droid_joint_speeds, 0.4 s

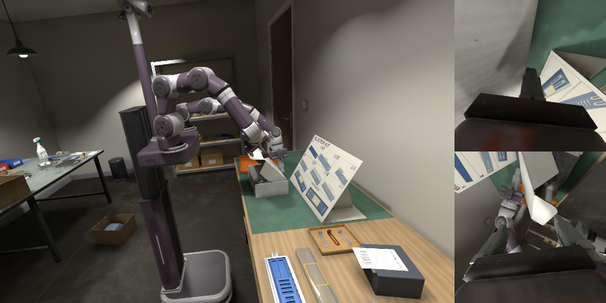R joints 20 9 64 73 -113 -63 -4, 459 -140 289, 24 78 -57, -82 -15 -55, 94. L joints -12 81 3 50 -154 -39 84, 606 9 80, 9 -30 -95, 100 3 9, 0. Torso joints 882. Base. Camera 304 -1129 618, 0 95 -32, 99 -3 -11

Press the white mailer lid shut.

[-0.40, 0.22, -0.32, 0.00, -0.31, 0.25, 0.99, 0.00, 0.00, 0.00, 0.00, 0.00, 0.00, 0.00, 0.00, 1.00, 0.000, 0.000, 0.000, 0.000]
